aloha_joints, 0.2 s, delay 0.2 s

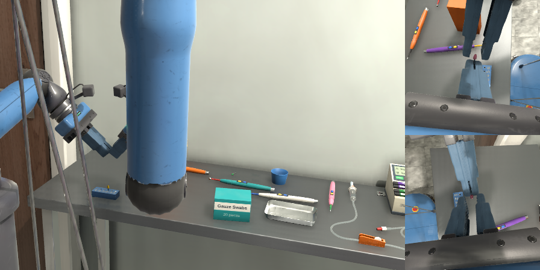R joints -16 -5 115 35 -85 105, 429 14 126, 19 65 -74, 97 0 26, 16. L joints -2 -6 114 42 -90 94, 432 51 118, 18 -68 -71, -97 0 -25, 1. Torso joints 738. Camera -554 -448 533, 92 23 -32, 26 -96 5
[-0.042, -0.112, 1.985, 0.737, -1.578, 1.634, 0.01, -0.275, -0.085, 2.005, 0.607, -1.483, 1.832, 0.17, 0.738]

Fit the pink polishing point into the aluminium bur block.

[-0.042, -0.112, 1.985, 0.738, -1.578, 1.633, 0.00, -0.280, -0.083, 1.997, 0.605, -1.474, 1.833, 0.17, 0.738]
